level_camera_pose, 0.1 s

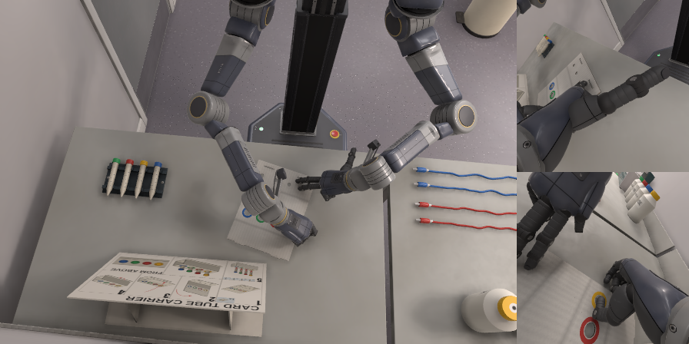R 120 1160 311, 0 100 0, 94 0 -35, 16, tips 17 25 106, 17 69 107, 6 43 74, -10 40 66, -22 39 59. L 240 1152 436, 16 98 -7, 92 -18 -34, 66, tips 123 -19 41, 21 -42 64, 5 -157 97, -17 -143 99, -17 -40 55. Base. Camera 1156, 1 92 40, 100 -1 0
R530790328500600500594500465016t500500500i500500500m500500500r500500500l500500500 L560788359516598493592482466066t500500500i500500500m500500500r500500500l500500500 B500500500

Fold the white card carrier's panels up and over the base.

Rt500501499m501500500 L560790359520598492592479466064m499504505r499505505
